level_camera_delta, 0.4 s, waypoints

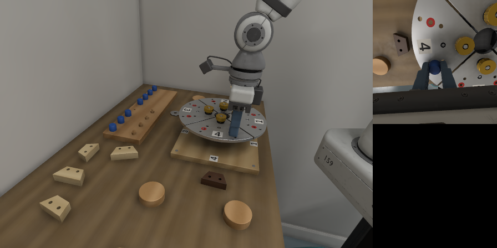R 134 277 460, 0 100 0, 24 0 97, 20. Base. Camera 388, 3 51 86, 100 -6 0

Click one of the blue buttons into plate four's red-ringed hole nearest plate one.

R501501500500501500512 B500500500
